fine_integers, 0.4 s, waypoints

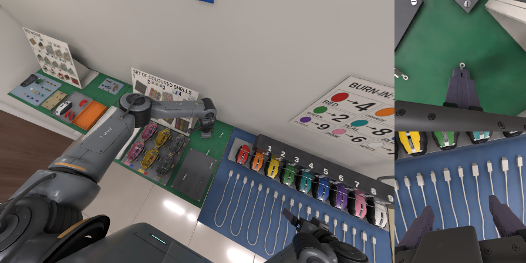R 296 -403 147, 34 0 -94, 0 -100 0, 94. L 518 116 18, 0 0 -100, 87 49 0, 2. Base. Head 25 66. Camera 214 25 794, 37 17 -91, 42 -91 0
29575,-40323,14709,-30902,-52,-5451,9400,51774,11571,1810,-15859,-27112,26,223,0,0,0,4356,11504

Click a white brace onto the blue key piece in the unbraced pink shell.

29589,-40321,14696,-30903,-53,-5450,9400,51774,11512,5555,-15859,-27112,27,0,-4,8,1,4336,11506
